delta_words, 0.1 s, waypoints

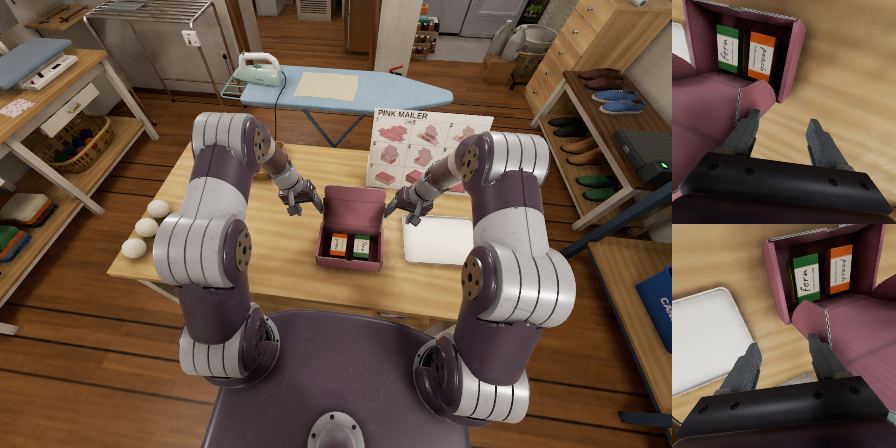R 196 692 474, -27 95 13, -95 -29 13, 66. L -85 695 501, 30 95 5, -95 30 8, 66. Base. Camera 849, 0 84 54, 100 0 0

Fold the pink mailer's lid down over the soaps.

R left 3 near 1 tipaway 0 open 1 L right 2 near 1 tipaway 0 open 2 B500500500
